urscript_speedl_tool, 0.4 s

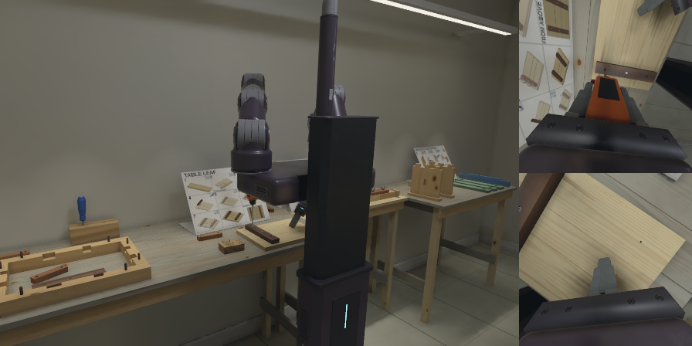R 164 558 1565, -40 91 8, 20 0 98, 0. L -23 390 1527, 1 100 1, 55 0 -83, 46. Base. Camera 1414, 0 20 98, 100 -2 0

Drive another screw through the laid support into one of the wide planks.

speedl(in_tool([0.000, 0.000, 0.000, 0.00, 0.00, 0.00]), a=5) # right
rq_move(254) # right
speedl(in_tool([-0.002, -0.002, 0.014, -0.01, 0.01, 0.00]), a=5) # left
rq_move(156) # left
set_base([0.000, 0.000, 0.000])
